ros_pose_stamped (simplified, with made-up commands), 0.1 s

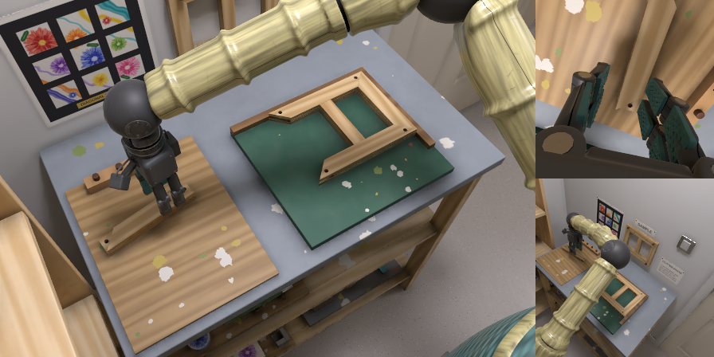R 729 134 98, -1 0 -100, 100 -3 -1, 47. Base. Camera 232 304 890, 41 -36 -84, -66 -75 0
pose: {position: {x: 0.7287, y: 0.1338, z: 0.0981}, orientation: {x: -0.717, y: -0.697, z: 0.004, w: 0.004}}
gripper: {position: 0.0467}
base: {forward: 0.0000, left: 0.0000, turn_left: 0.000}

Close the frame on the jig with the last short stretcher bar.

pose: {position: {x: 0.7441, y: 0.1722, z: 0.0845}, orientation: {x: -0.713, y: -0.702, z: 0.001, w: 0.001}}
